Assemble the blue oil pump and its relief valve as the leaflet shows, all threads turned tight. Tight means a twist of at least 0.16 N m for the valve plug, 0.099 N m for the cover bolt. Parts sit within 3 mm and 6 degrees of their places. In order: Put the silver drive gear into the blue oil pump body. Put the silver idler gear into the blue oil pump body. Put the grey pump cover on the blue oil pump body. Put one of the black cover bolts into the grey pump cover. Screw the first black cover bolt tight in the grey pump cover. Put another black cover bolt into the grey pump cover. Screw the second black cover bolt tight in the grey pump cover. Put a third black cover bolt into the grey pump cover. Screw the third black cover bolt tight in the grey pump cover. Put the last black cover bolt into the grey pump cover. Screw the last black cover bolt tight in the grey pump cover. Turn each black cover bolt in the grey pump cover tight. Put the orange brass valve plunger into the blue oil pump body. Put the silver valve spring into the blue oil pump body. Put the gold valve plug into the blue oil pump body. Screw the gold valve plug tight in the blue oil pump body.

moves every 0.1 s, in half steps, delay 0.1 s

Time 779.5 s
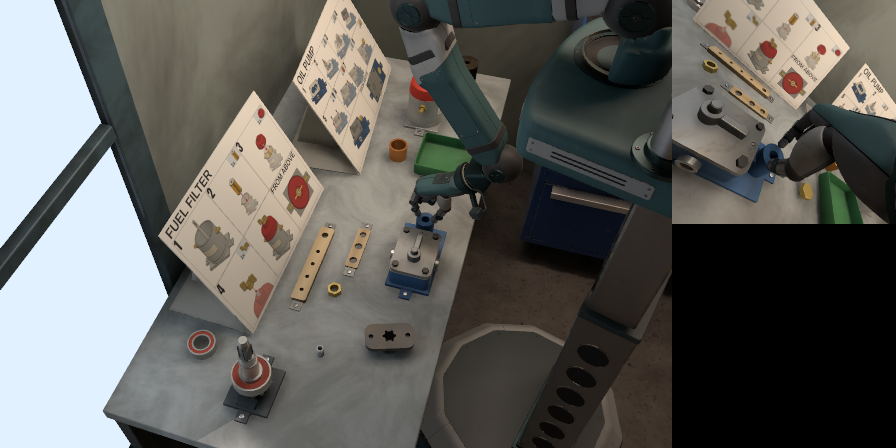C550 R547783489493600504410492543012t515528624i516566626m507544564e535659499

Rm499499507
hold
Rm500501504
R500498500m500500502
R500482500m500500502
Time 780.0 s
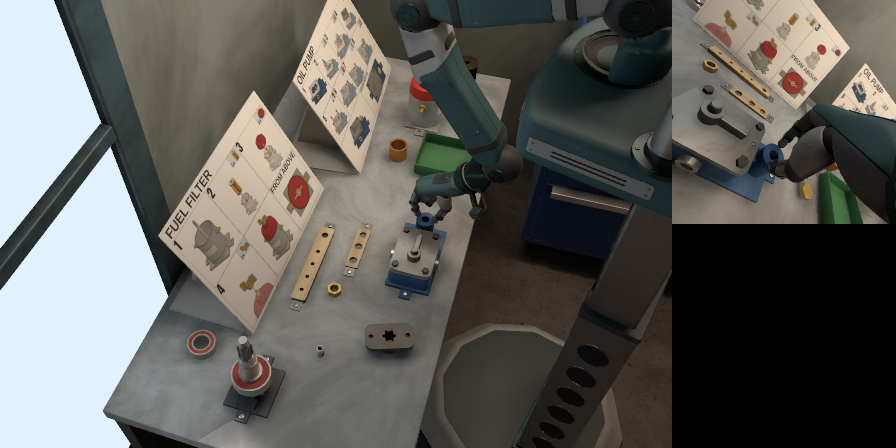C550 R547783489493600504410492543013t515527624i516566626m506543573e535659499

R498462499m500500502
R492450489502494505500i499500500
R485450477503488511500
R475470462507480517500
R465492450509476522500
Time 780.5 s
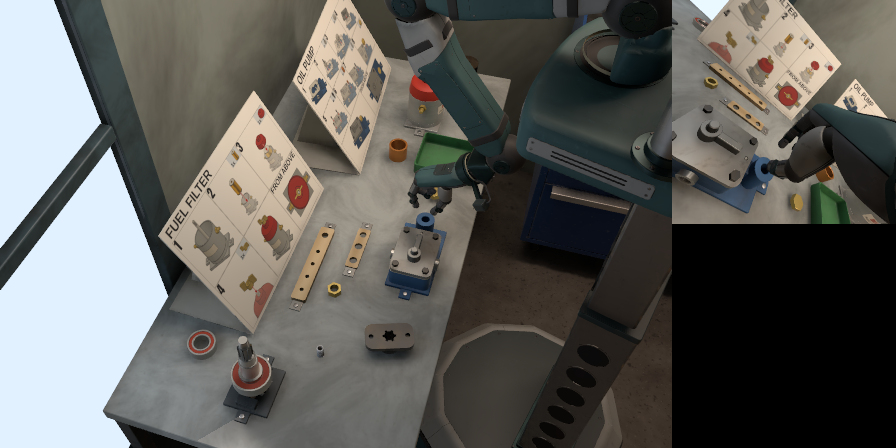C550 R544773485486599506408484536013t515527624i515567626m506543574e531653494

R462504442508474524500
R461508441507474526500
R461510441506474528500
R458510438505474530500
R451510430502472526500
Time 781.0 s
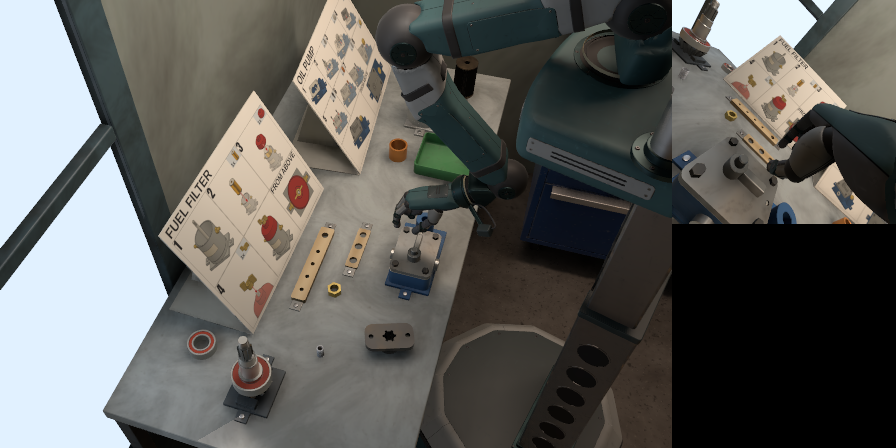C550 R532774470462592506409461513013t515527624i515567626m506543574e529664474

R444512421501470521500
R438514416499470511500
R434514414499472502500
R431514415499474493500
R432514413501476485500
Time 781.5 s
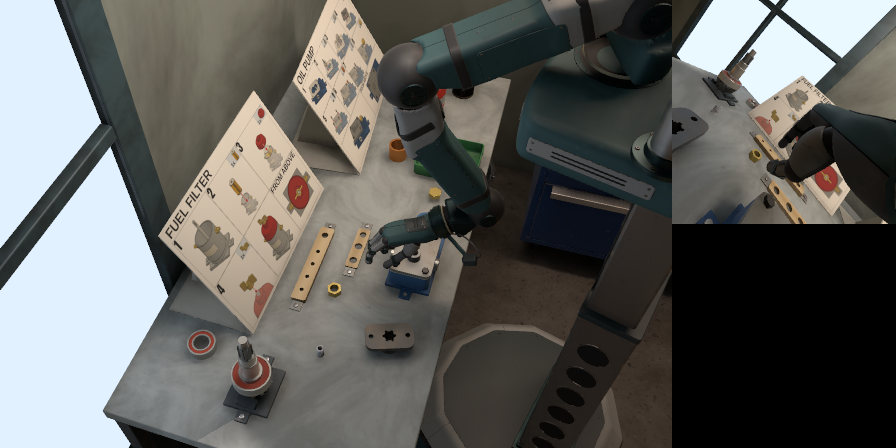C550 R516778449455589495411455490013t515527624i515567626m506543574e528663454

R431512412503478477500
R430510414505480473500
R430510417507482470500
R436512420509484466500
R438512423509486464500
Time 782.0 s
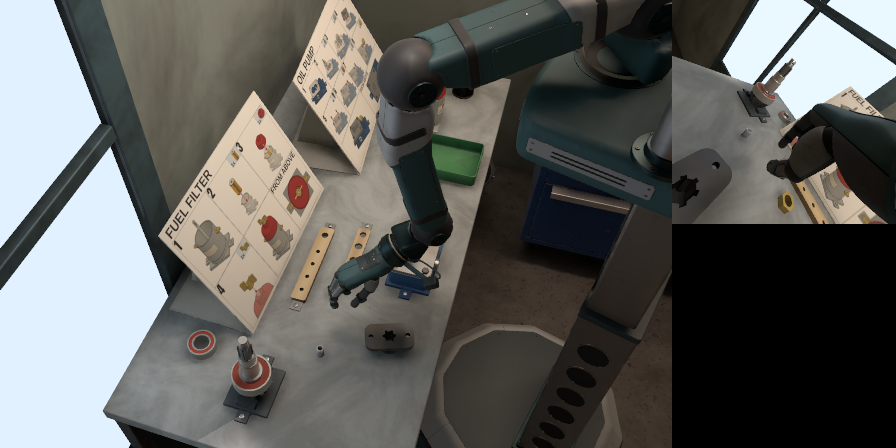C550 R499782428478597494406477473013t515527624i515567626m506543574e528649440

R444510430510488467500
R456508446508492472500
R469504459507494479500
R484502478
hold
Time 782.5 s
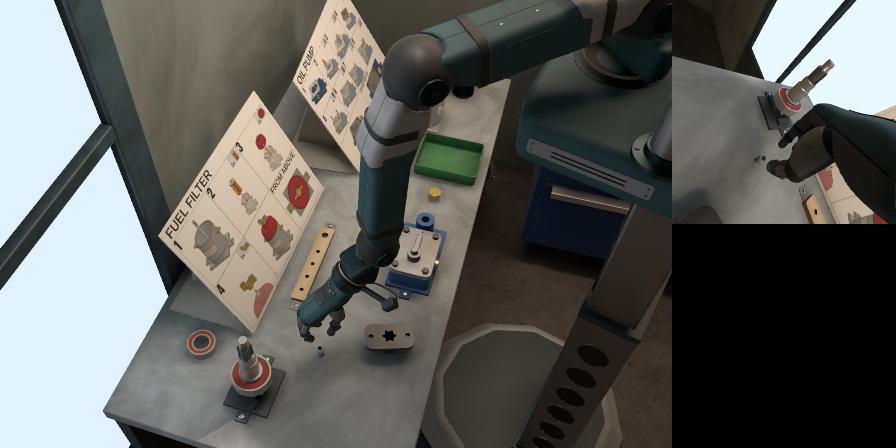C550 R490784415500600500406500466013t515527624i515567626m506543574e529645434

R501500498
R500500500500500500500
R500500500
R500502500
R500516500
R499532502
R501544503
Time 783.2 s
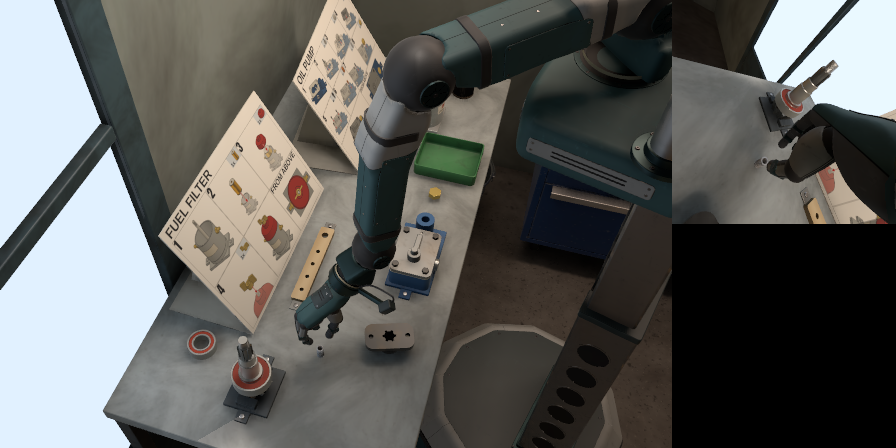C550 R490785415500600500406500465013t515527624i515567626m506543574e529646434

R499544502
R499536502
R500526500
hold
R502504501
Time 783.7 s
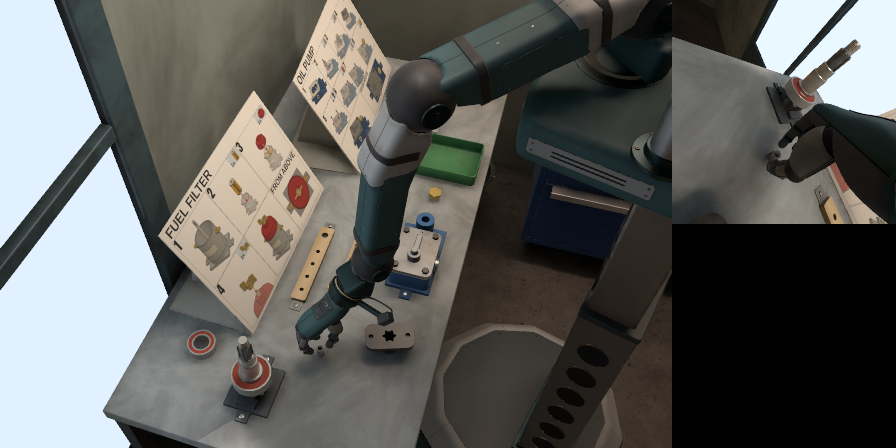C550 R489795415500600500406500466013t515527624i515567626m506543574e530656434

hold
hold
Rt500505500i501494500
hold
Rt500505500i501493500
R500500500t500505500i500493500
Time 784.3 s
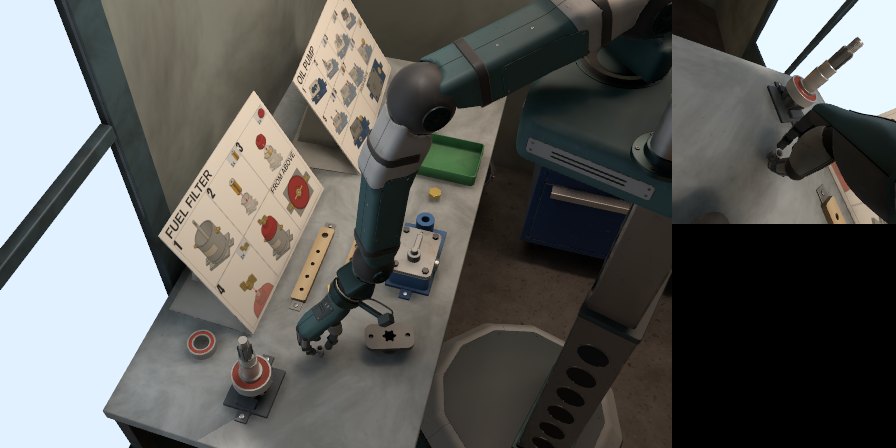C550 R490796416500600500406500466006t515531624i516562626m506543574e531656434

Rt500504500i500494500
Rt500501500i500497499
Rt500505498i501493497m500500498
Rt500507497i501493497m500500497
Rt501509498i501492498m500500497
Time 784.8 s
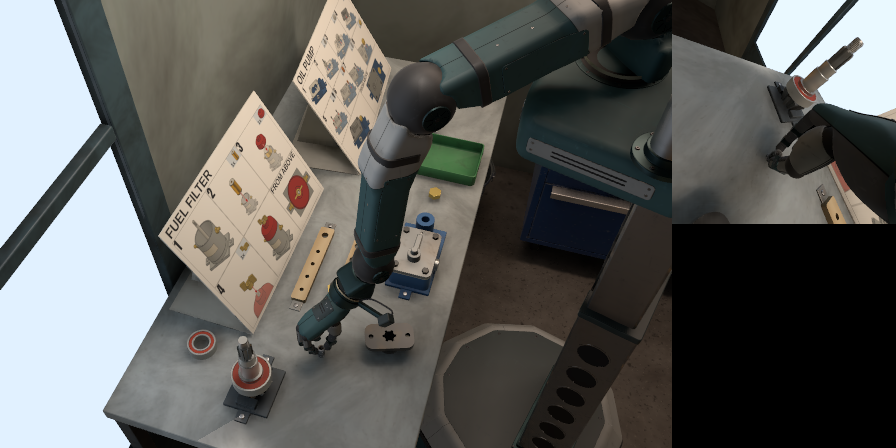C550 R490796415500600500406500466002t515533624i516557625m506543573e531656434

Ri501493498m500500497
Rm500500497
Rm500500497
hold
R500496500m500500497
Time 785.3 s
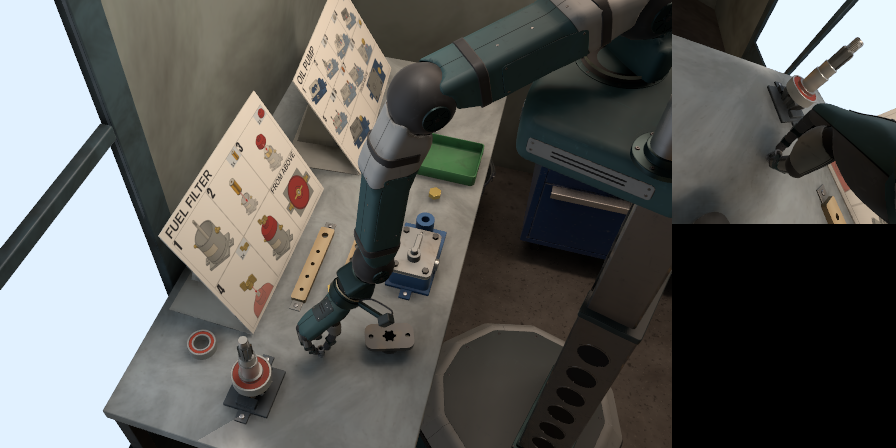C550 R490796415500600500406500466002t515533625i516557626m507544568e531656434

R500480500
R503460504
R513444518500502500500m500501498
R527438534500506500500
R547452558501510498500
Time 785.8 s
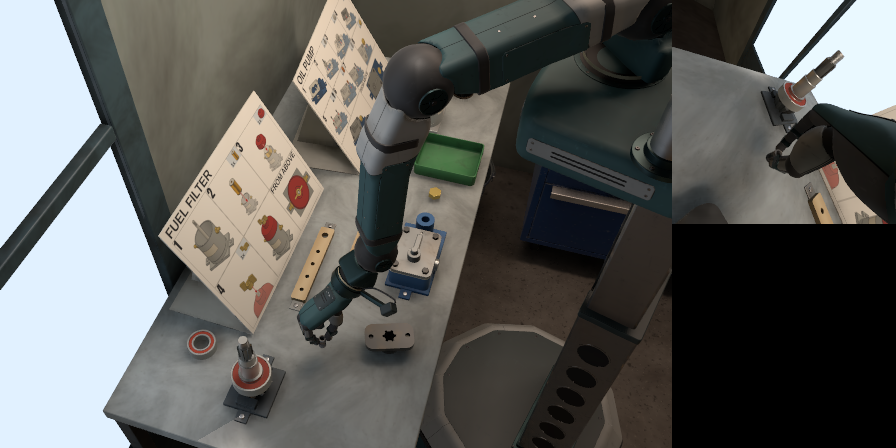C550 R492785419499600500406499467002t515533625i516557626m507545565e528645435

R560470576501514498500
R566484586500516500500
R565488588500518500500
R567488589500518500500
R567488589501520498500
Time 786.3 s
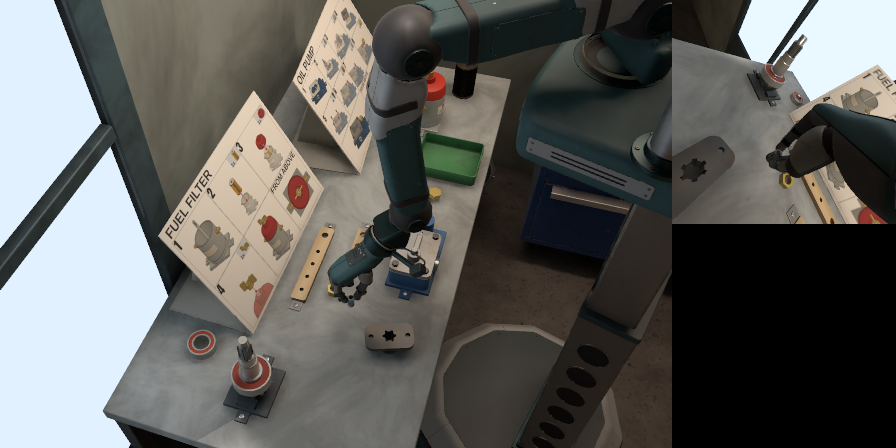C550 R508780439499600500402499481002t515533625i516557626m507545565e525640446

R567488589501522498500
R567488589500524500500
R567490589500526500500
R566490590501528498500
R566488590501530498500
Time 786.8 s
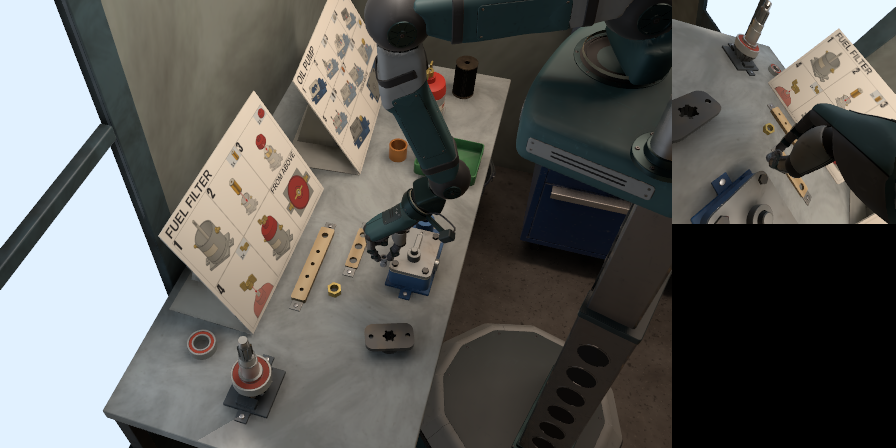C550 R525777461500600500400500503002t515533625i516557626m507545565e523641465

R566486590502532501500
R565488588502534501500
R564490585500536500500
R561498581500536500500
R554508573501534498500
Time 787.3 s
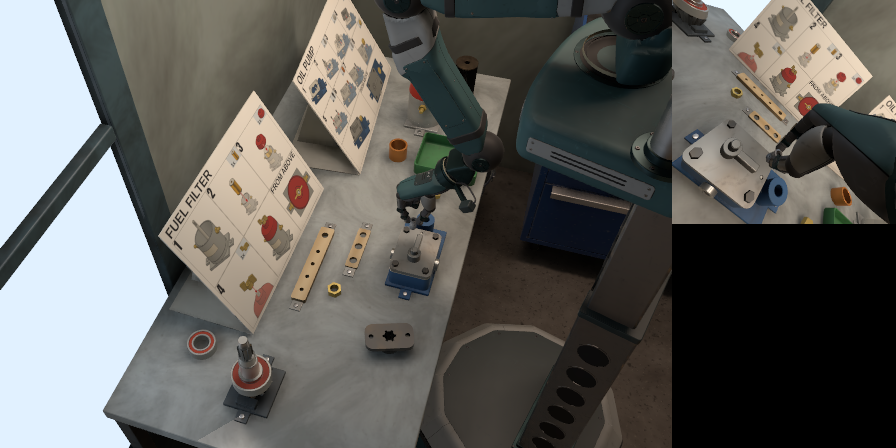C550 R540774480500600500405500530002t515533625i516557626m507545565e527643485

R539522552501524498500
R520528526502512501500
R508520511502504501500
R503508504t503508498i501493498
R501502503
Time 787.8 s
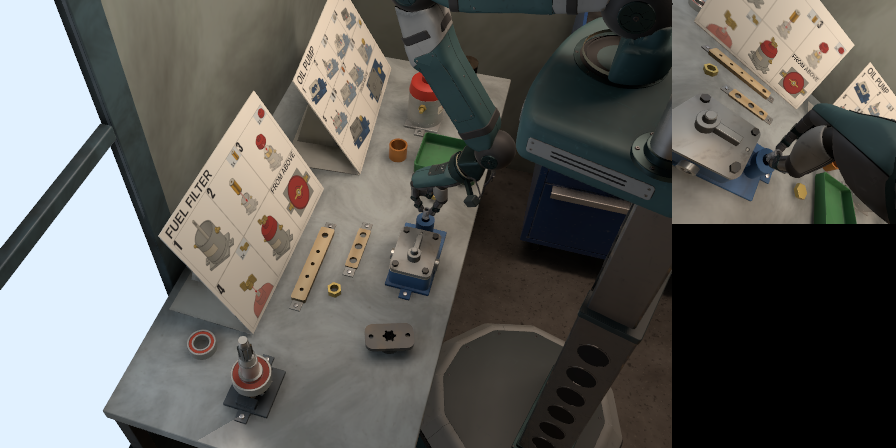C550 R546778489500600500410500543002t515533625i516557626m507545565e533650500

hold
hold
hold
R500502500
R500504500
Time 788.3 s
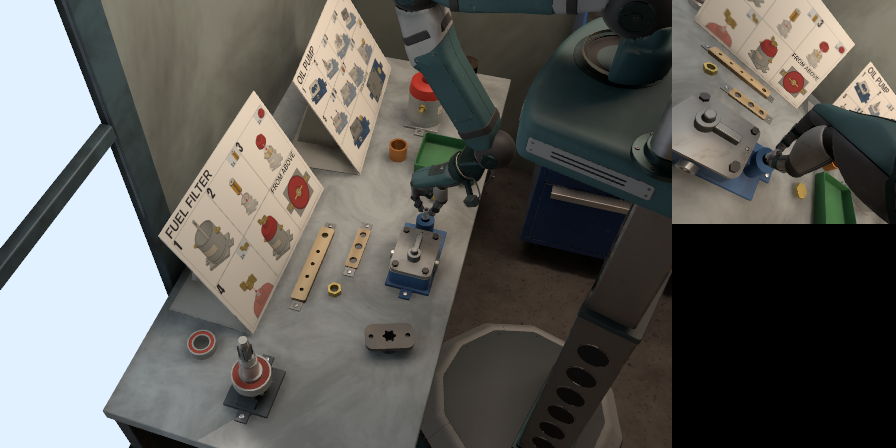C550 R546779489500600501410500543003t516533625i516557626m507545565e533650500

R503508499
R501510498t500508498
R500510500
R500508500
R500508500
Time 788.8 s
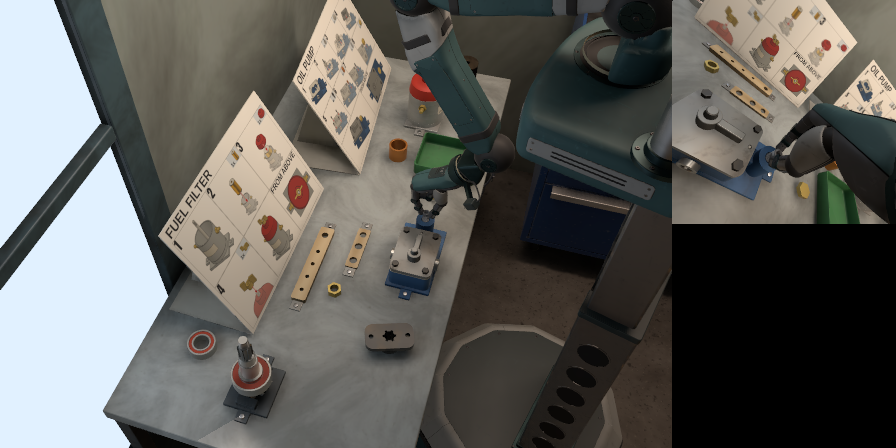C550 R546781489500600500410500543002t515534625i516558626m507545565e533652500

R500508500
R500510500
R500510500
R500508500
hold
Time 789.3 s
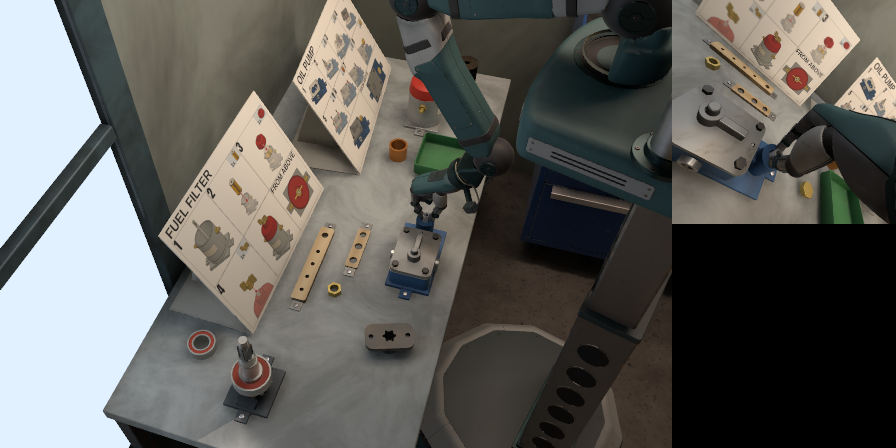C550 R546783489500600500410500543002t515534625i516558626m507545565e534655499

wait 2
Rt501504499i501496499
Rt500499500i500499500
Rt500498500i500502500
Rt500496500i499504500
Rt500491499i499512499m500500502
Rt500486499i499517499
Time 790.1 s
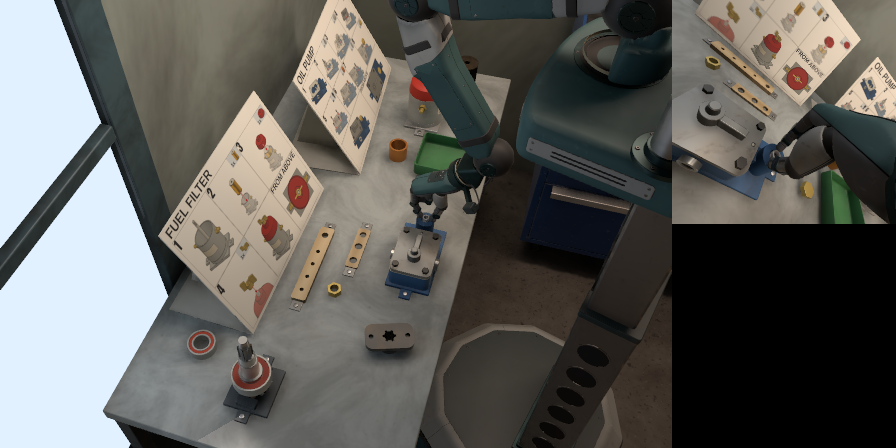C550 R546783489500600500410500543010t515529625i515563626m507545565e534655499

Rt500490500i500513500m500498505
Ri500506500m500498505
Rm500500506
hold
hold
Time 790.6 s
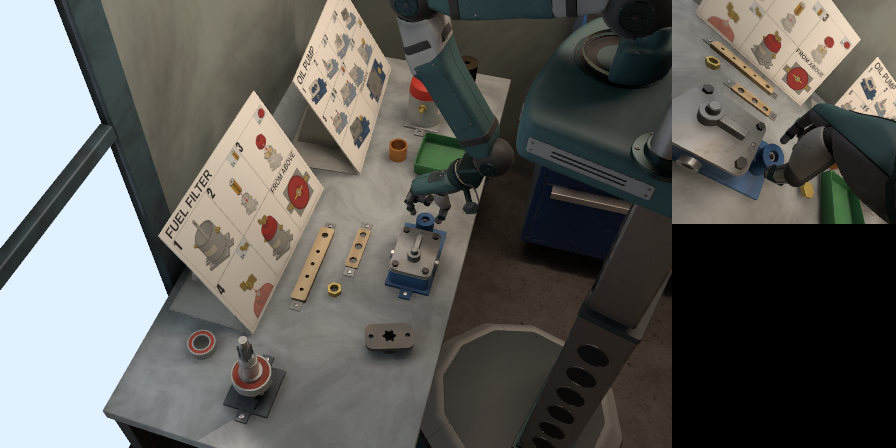C550 R546783489500600500410500543026t515518625i515575626m507543572e534655499

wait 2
Rm500500501
R500490500
R502472501
R504466509506498501500
R509472525515496506500
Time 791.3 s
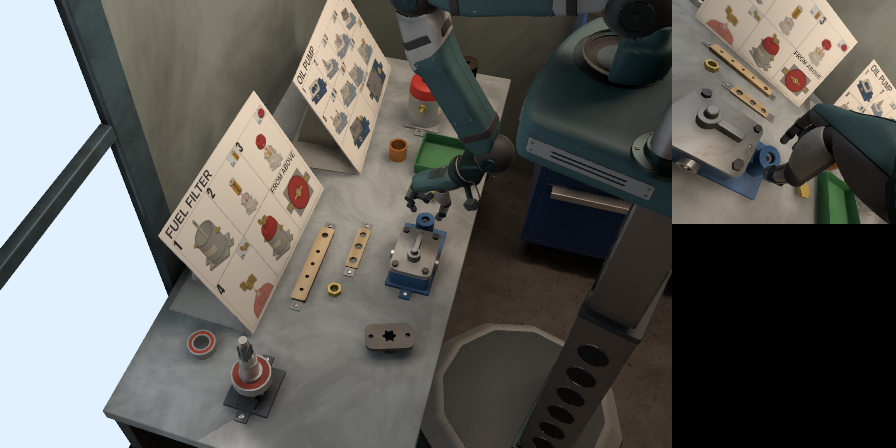C550 R547779490500600502410499543026t515518625i515575625m507544574e533651500

R516486540523494507500
R522502549530494507500
R522516558533492501500
R522526566532492494500
R521530569528492485500
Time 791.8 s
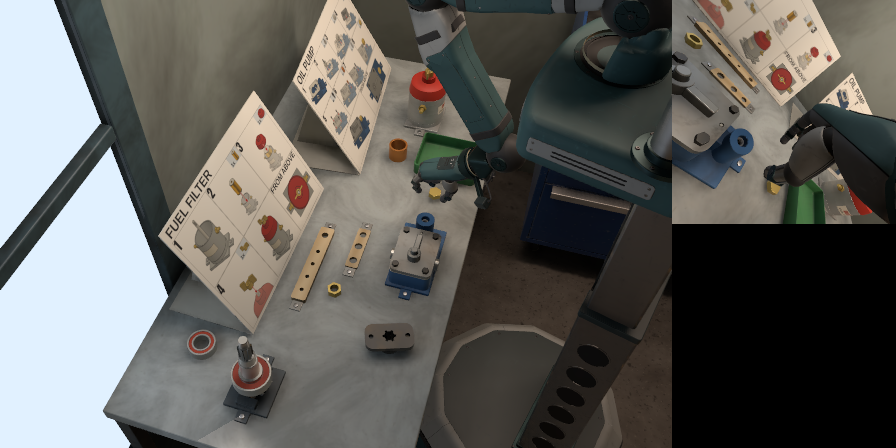C550 R551780504496596527407487535026t515518625i515575625m507544574e542658511

R521530569523492478500
R518526561517490475500
R515520550511492479500
R510514532506496485500
hold
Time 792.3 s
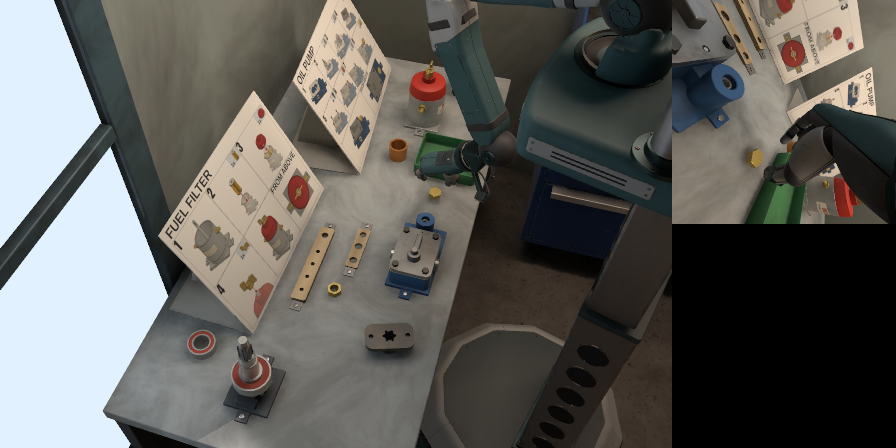C550 R555786517510591539404498528026t515518625i515575625m507544574e549658520

hold
hold
R500516500501498498500
R498532499503496499500
R499542497503496499500
